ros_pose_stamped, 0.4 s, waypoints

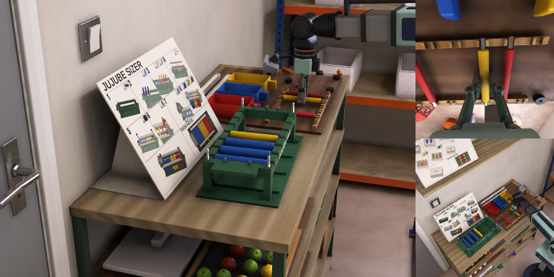R -105 -562 882, 0 0 -100, -100 0 0, 17. Base. Camera 1658 -281 1526, -87 -29 -41, -32 95 -1
pose: {position: {x: -0.1049, y: -0.5621, z: 0.8816}, orientation: {x: -0.707, y: 0.707, z: -0.001, w: 0.002}}
gripper: {position: 0.0166}
base: {forward: 0.0000, left: 0.0000, turn_left: 0.000}

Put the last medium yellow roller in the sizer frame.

pose: {position: {x: -0.1053, y: -0.5622, z: 0.9005}, orientation: {x: -0.707, y: 0.707, z: -0.001, w: 0.001}}
gripper: {position: 0.0000}
base: {forward: -0.0001, left: 0.0000, turn_left: 0.000}
